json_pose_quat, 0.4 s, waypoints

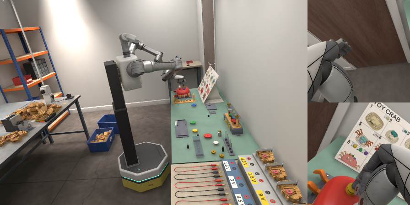R 622 152 101, 25 -3 -97, 90 -35 24, 0, tips 23 48 87, 19 49 133, 6 47 80, -11 43 71. L 555 437 174, 0 0 -100, -98 -18 0, 104, tips 6 38 115, 25 -142 112, 7 -143 113, -11 -143 109. Base. Camera -163 -1786 807, 20 90 -38, 95 -27 -15
{"right": {"position": [0.622, 0.152, 0.101], "rotation": [0.082, 0.817, 0.562, 0.096], "gripper": 0.000, "thumb": [0.023, 0.048, 0.087], "index": [0.019, 0.049, 0.133], "middle": [0.006, 0.047, 0.080], "ring": [-0.011, 0.043, 0.071]}, "left": {"position": [0.555, 0.437, 0.174], "rotation": [0.000, -0.767, 0.642, -0.001], "gripper": 0.104, "thumb": [0.006, 0.038, 0.115], "index": [0.025, -0.142, 0.112], "middle": [0.007, -0.143, 0.113], "ring": [-0.011, -0.143, 0.109]}, "base": [0.000, 0.000, 0.000]}

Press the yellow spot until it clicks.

{"right": {"position": [0.620, 0.153, 0.089], "rotation": [0.076, 0.818, 0.564, 0.084], "index": [0.018, 0.055, 0.136]}, "left": {"position": [0.556, 0.438, 0.174], "rotation": [0.000, -0.768, 0.641, -0.001], "thumb": [0.006, 0.040, 0.114], "index": [0.025, -0.143, 0.112]}, "base": [0.000, 0.001, 0.001]}
